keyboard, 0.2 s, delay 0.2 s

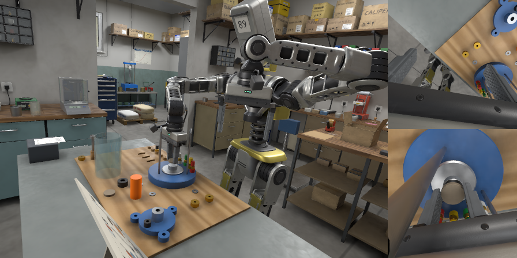R -56 360 836, 0 100 -1, -62 0 79, 36. L 144 150 570, 0 100 0, -95 0 30, 110. Base. Camera 1301, 2 26 96, 100 -9 0

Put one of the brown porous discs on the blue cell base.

R> f4 x35
